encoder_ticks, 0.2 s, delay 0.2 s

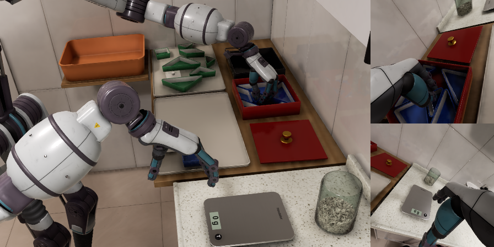R joints 34 35 -35 121 29 -85 31, 597 -122 204, 0 0 -100, 97 26 0, 119, tips 21 -14 152, 30 130 154, 6 130 155. L joints 24 55 -23 80 64 -50 -11, 653 543 33, -6 1 -100, -97 23 6, 0, tips 21 -47 152, 34 -65 155, 9 -67 153. Torso joints 568. Base. Camera 899 -774 864, -32 75 -58, 93 36 -6
2432,2447,1654,3422,2373,1081,2406,119,21,-14,152,30,130,154,6,130,155,2326,2673,1783,2962,2772,1483,1922,0,21,-47,152,34,-65,155,9,-67,153,568,0,0,2048

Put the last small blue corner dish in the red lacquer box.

2432,2447,1654,3422,2373,1081,2406,119,21,-14,152,30,130,154,6,130,155,2325,2674,1783,2963,2771,1483,1923,2,22,-45,153,34,-67,155,9,-70,154,568,0,0,2048
